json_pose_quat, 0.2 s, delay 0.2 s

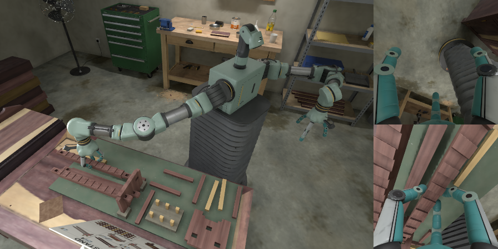R -236 -776 127, 1 1 -100, -42 91 0, 29, tips 0 -29 147, 15 12 144, -15 12 144. L 436 121 229, 0 0 -100, 0 -100 0, 142, tips 0 82 147, 71 -41 147, -71 -41 147. Base. Camera 535 -906 969, -52 53 -67, 70 72 3
{"right": {"position": [-0.236, -0.776, 0.127], "rotation": [0.006, -0.215, 0.976, 0.003], "gripper": 0.029, "thumb": [0.000, -0.029, 0.147], "index": [0.015, 0.012, 0.144], "middle": [-0.015, 0.012, 0.144]}, "left": {"position": [0.436, 0.121, 0.229], "rotation": [0.001, -1.000, -0.001, 0.001], "gripper": 0.142, "thumb": [0.000, 0.082, 0.147], "index": [0.071, -0.041, 0.147], "middle": [-0.071, -0.041, 0.147]}, "base": [0.000, 0.000, 0.000]}

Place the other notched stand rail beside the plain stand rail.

{"right": {"position": [-0.226, -0.771, 0.128], "rotation": [0.005, -0.216, 0.976, 0.003], "gripper": 0.015, "thumb": [0.000, -0.017, 0.143], "index": [0.015, 0.005, 0.143], "middle": [-0.016, 0.005, 0.143]}, "left": {"position": [0.435, 0.121, 0.229]}}
